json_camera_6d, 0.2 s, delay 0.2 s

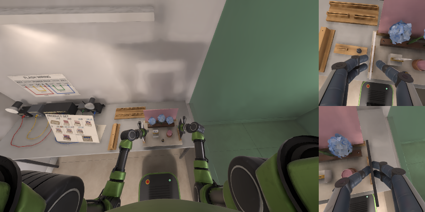R 197 175 928, 9 10 99, 100 -4 -9, 0, tips 0 -9 144, 12 6 146, -12 7 146. L -146 212 899, -9 13 99, 99 -5 10, 17, tips 0 18 145, 12 -16 146, -12 -17 147. Base. Camera 1831, 0 -60 -80
{"right": {"position": [0.197, 0.175, 0.928], "rotation": [-0.032, -0.994, 0.105, 0.995, -0.041, -0.086], "gripper": 0.000, "thumb": [0.000, -0.009, 0.144], "index": [0.012, 0.006, 0.146], "middle": [-0.012, 0.007, 0.146]}, "left": {"position": [-0.146, 0.212, 0.899], "rotation": [-0.066, -0.991, 0.120, 0.993, -0.054, 0.102], "gripper": 0.017, "thumb": [0.000, 0.018, 0.145], "index": [0.012, -0.016, 0.146], "middle": [-0.012, -0.017, 0.147]}, "base": [0.000, 0.000, 0.000]}

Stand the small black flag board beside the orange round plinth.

{"right": {"position": [0.197, 0.179, 0.932], "rotation": [-0.027, -0.993, 0.115, 0.996, -0.037, -0.079], "gripper": 0.000, "thumb": [0.000, 0.013, 0.132], "index": [0.012, -0.020, 0.130], "middle": [-0.012, -0.014, 0.134]}, "left": {"position": [-0.146, 0.212, 0.899], "rotation": [-0.066, -0.991, 0.120, 0.993, -0.054, 0.102], "gripper": 0.017, "thumb": [0.000, 0.019, 0.145], "index": [0.012, -0.017, 0.146], "middle": [-0.012, -0.017, 0.147]}, "base": [0.000, 0.000, 0.000]}
